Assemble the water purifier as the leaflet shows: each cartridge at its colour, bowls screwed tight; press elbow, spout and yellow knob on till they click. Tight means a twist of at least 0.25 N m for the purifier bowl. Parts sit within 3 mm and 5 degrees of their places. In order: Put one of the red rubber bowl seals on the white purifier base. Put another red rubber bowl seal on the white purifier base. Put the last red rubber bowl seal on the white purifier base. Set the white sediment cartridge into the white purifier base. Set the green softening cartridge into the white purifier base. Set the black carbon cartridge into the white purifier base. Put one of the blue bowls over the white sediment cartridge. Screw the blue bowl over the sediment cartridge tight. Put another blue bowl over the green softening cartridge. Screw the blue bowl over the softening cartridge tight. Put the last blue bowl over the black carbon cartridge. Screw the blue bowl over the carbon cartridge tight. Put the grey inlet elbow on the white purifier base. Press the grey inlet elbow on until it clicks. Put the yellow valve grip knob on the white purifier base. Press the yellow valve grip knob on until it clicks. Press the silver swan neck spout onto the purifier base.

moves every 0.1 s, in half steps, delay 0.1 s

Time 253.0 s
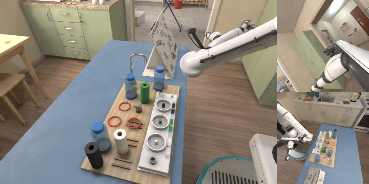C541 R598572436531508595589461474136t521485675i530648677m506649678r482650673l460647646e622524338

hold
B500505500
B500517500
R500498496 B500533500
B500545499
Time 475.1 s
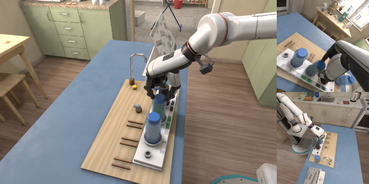C541 R520609365501600499406501535020t520538676i521594678m509564589r485561580l469560572e631520295

R499496497503546499500
R499496497503544499500
R499496497502544501500
R499496497502546501500
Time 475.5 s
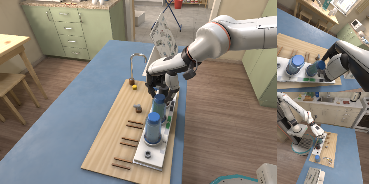C541 R520609365500600499424501565020t520538676i521594678m509564589r485561580l469560572e633519293

R499496497503548499500
R499496497501552498500
R498496499501558498500
R498496499501572498500
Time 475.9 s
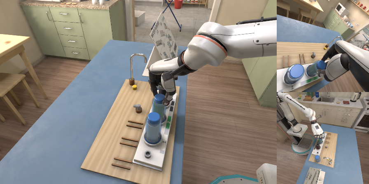C541 R520609365500600499456501590020t520538676i521594678m509564589r485561580l469560572e630520293

R498496499503578499500
R497496498503552499500
R497496498501520498500
hold
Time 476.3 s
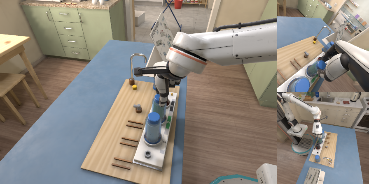C541 R520609365500600500493500600020t519538676i521594678m509564589r485561580l469560572e623521295

Rt506521495
R500494500500502500500
R500494500500510500500
R498496499500520500500
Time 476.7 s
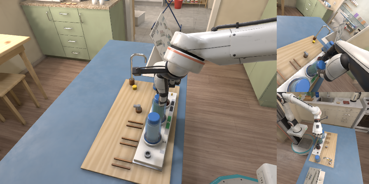C541 R520609365500600500496500600020t521538676i521594678m509564589r485561580l469560572e622521296

R498496499500526500500
R498496499500528500500
R498496499500528500500
R498496499500528500500
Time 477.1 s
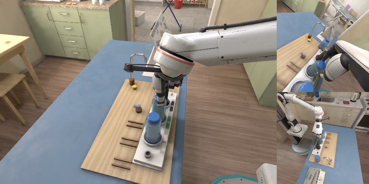C541 R520609365500600500516500599020t519538676i521594678m509564589r485561580l469560572e616523297

R498496499500528500500
R500494500501528498500
R500496500500528500500
R501496498500528500500t509522495i503479494
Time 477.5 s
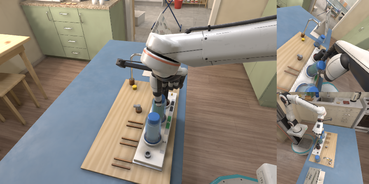C541 R520609365500600501536500593020t516538676i521594678m509564589r485561580l469560572e610525299

R501496498498530499500
R501496498498530499500
R503498499500496500500t513521495
hold
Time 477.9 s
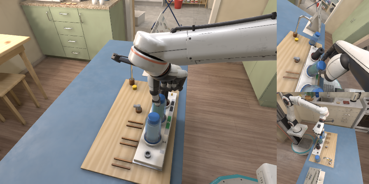C541 R520609365500600500546500589020t515538676i522594678m509564589r485561580l469560572e607526300

hold
hold
Rt512522494i502480494
hold
R501498498500508500500t513523494i502479494
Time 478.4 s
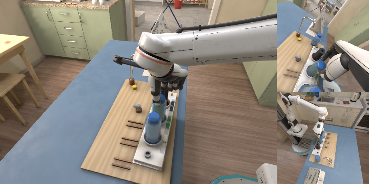C541 R520609365500600500543500590020t517538676i522594678m509564589r485561580l469560572e607526300

R501498498500514500500
hold
hold
R503498499500504500500
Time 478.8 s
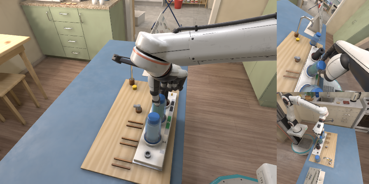C541 R520609365500600500547500588020t517538676i522595678m509564589r485561580l469560572e606526300

hold
Rt512519495i501483495
Rt504507499i500493499
Rt500499500i500501500
Rt500499500i500501500
Rt500498500i500501500
Ri500502500
Rt501495500i500505500m500499502r500499501l500499501
Rt503494500i500507499m500499507r501496504l501498505
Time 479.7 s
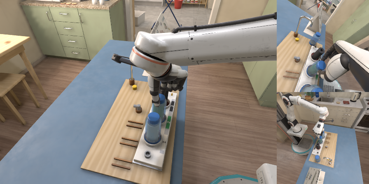C541 R520609365500600500549500587024t517535676i522598679m509564589r485561580l469560572e606527300

Rt503496500i499504499m500497510r500497509l500498504
Rt503499500m499498510l501498507
Rm499500508r500500504l500499505
Rm500500503r500500503l500501504
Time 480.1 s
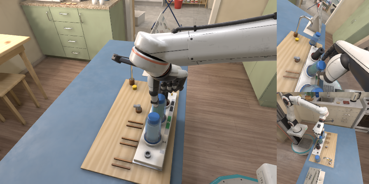C541 R520609365500600500549500587030t520530676i521603678m509561601r486557588l469557579e605527300

Rm500501503r500500503l501500502
Rr500500503l501500502
Rr500500503
R503496499t500496500i500503500m500500501l500499502
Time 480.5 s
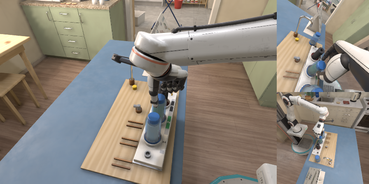C541 R520609365500600500549500587031t521531676i521603678m509562604r486557592l469557583e605527300

R502484501t500492500i500507500
R502468504500498500500l501499501
R505460524500492500500t501496500
R507460548500482500500
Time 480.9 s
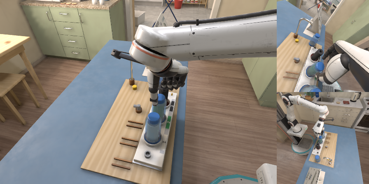C541 R520603367500600501546499589042t521523676i521610678m509562605r486557594l470556584e607526300

R509470574500462500500
R511484594502442501500
R513496602501432503500
R512500601501430503500
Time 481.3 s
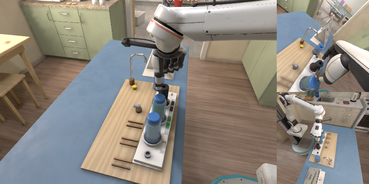C541 R522600386501600499509501600042t522523676i521610678m509562605r486557594l470556584e614524303

R512504596502434504500
R511506589502438504500
R511506582504444505500
R509504574504450505500
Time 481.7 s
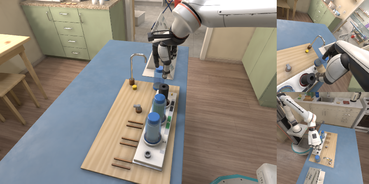C541 R524602405502600498462502592042t522523676i521610678m509562605r486557594l470556584e617524309

R507504568504454505500
R510506572502458504500
R509508577502462504500
R507514564501474505500
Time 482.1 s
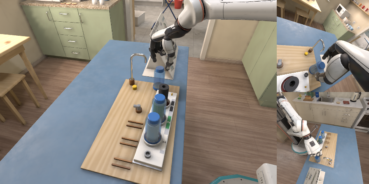C541 R525603421502600500434501575042t522523676i521610678m509562605r486557594l470556584e615528319

R505522544500488504500
R503520523
R501514505
R503506499
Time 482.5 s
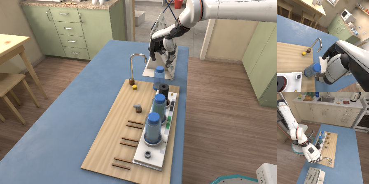C541 R526608428500600499429501571042t522523676i521610678m509562605r486557594l470556584e614531325

R501500498502500501500
R501498498
hold
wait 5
R501508494t500506500i500496500
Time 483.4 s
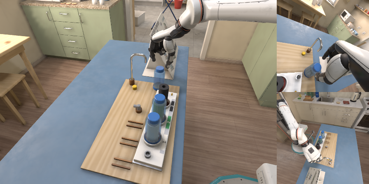C541 R526608428500600500429500571042t522523676i521610678m509562605r486557594l470556584e614531324

R503520490
R505526491t500506500i500496500
R503524495t500504500i500496500
R502524497t500504500i500496500
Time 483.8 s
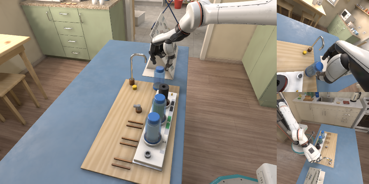C541 R526613426500600500429500571033t522529676i521606678m509562605r486557594l470556584e614530324

R501520498t500504500i500496500
R503510499t500503500i500496500
Rt500503500i500496500
R501496498503500499500t500503500i500496500
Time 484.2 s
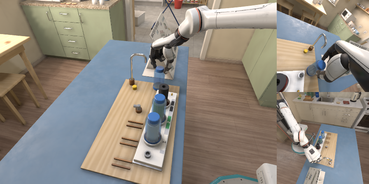C541 R526616426500600500429500571027t521534676i522602678m509562605r486557594l470556584e614531324

Rt500503500i500496500
R501498498500500500500t500503500i500496500
Rt500503500i500496500
Rt500504500i500501500
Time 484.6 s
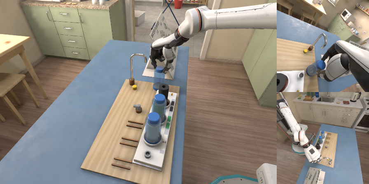C541 R526616427500600500430500571022t522537676i522598678m509562605r486557594l470556584e614531324

Rt500501500i500499500
Rt500504499i500494499m500500498r500500498l500500498
Rt501508498i501489498m500499495r500500496l501500496
Rt501509498i501489498r500500496
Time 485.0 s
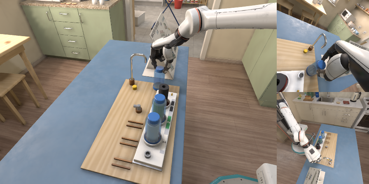C541 R526616427500600500430500571019t522538676i522597678m509561603r486557591l470556582e614531324

Rt500511498i501489498m500500495r500500496l501501496
Rm500500495r500500496l501501496
Rm500500496r500501496
Rm500500496r500501496l500501497
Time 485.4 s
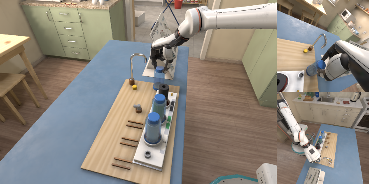C541 R526616427500600500430500571019t521539677i522596678m509561596r486557586l470557577e614531324

R501496498m500500496r500501496l500501497
R501484498m500500496r500501496l500501497
R502466497500498500500i501489497m500501497l500501497
R504440493500486500500m500502498r499502498
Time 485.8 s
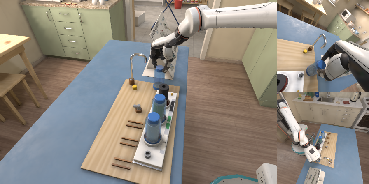C541 R526613426500600500429500570019t521539677i521596678m509561591r486558581l470558574e614530324

R503424490500474500500
R503418483500458500500m500502498r499502498l500501499
R502422476500444500500
R501424466500436500500
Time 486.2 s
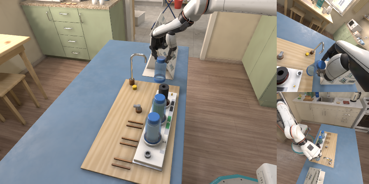C541 R526597423501600502411500546020t521539677i521596678m509564589r486560580l469560572e616530325

R503426454497432501500
R504432440496430500500
R505442431496430500500
R502452423496428500500
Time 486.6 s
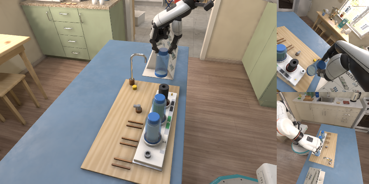C541 R527583411500600502400500496020t521539677i521596678m509564589r486560579l469560572e614533329

R503460419497428498500
R503472419497436498500
R503482421495450497500
R504496433495464497500
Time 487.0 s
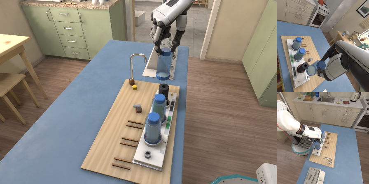C541 R527576395499600503413500451020t521539677i521596678m509564589r486560579l469560572e611535330

R502512455495482497500
R502520476495492497500
R501516489
R502510497
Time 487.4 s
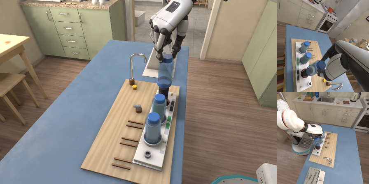C541 R527579389500600501418500443020t521539677i521596678m509564589r486560579l469560572e611533328

hold
hold
hold
R504506498
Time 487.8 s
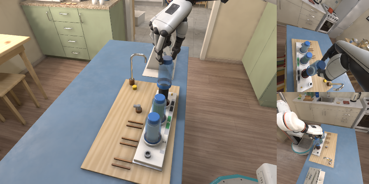C541 R527580388500600500418500443020t521539677i521596678m509564589r486560579l469560572e611534329

R504516498
R504524498
R502532497
R501550498
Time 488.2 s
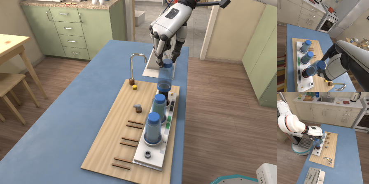C541 R528586388500600500418500443020t521539677i521596678m509564589r486560579l469560572e612533328

R501562498
R501564498
R501558498
R501544498
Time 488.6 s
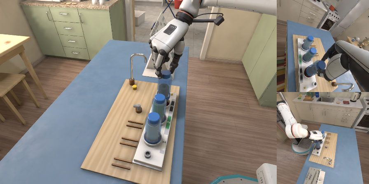C541 R527600388501600500418500443020t521539677i521596678m509564589r486560579l469560572e612533327

R501528498
R504510498
hold
R503496499
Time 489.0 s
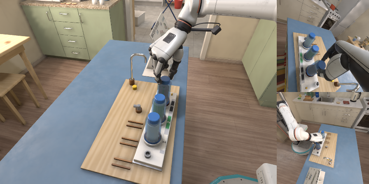C541 R528604388500600500418500443020t521539677i521596678m509564589r486560579l469560572e612533327

hold
R501498498
R501502498
R501508498
R501512498
